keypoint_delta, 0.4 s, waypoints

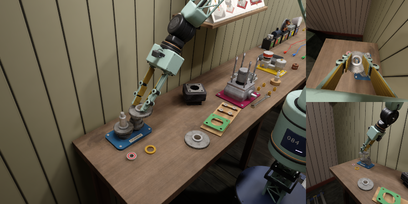R -45 561 793, -47 78 -40, -64 1 77, 46. Base. Camera 1680, 0 57 82, 100 -1 0

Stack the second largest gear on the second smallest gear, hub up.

R422505515495497501503497483 B500500500
